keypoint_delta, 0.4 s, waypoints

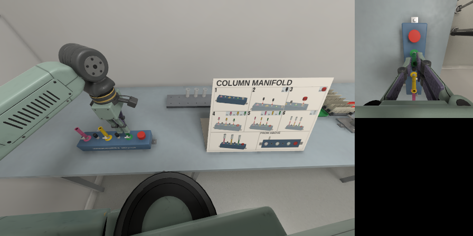R -205 367 265, 0 100 0, 4 0 -100, 11. Base. Head -10 50. Camera 487, 0 76 65, 100 0 0

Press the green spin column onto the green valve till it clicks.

R500499500499500515501500485 B500500500
